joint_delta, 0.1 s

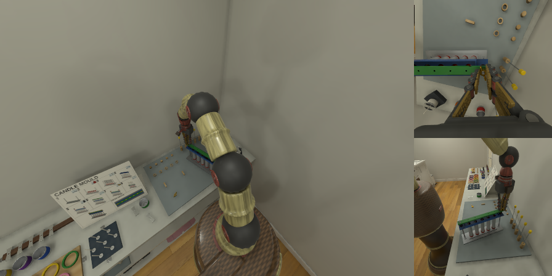R joints 13 30 30 75 0 44 57, 668 -149 220, 0 0 -100, 94 33 0, 15. Torso joints 429. Base. Camera 44 142 1057, 52 -39 -76, -60 -80 0

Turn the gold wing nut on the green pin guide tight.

R499497502503497495819494 B500500500
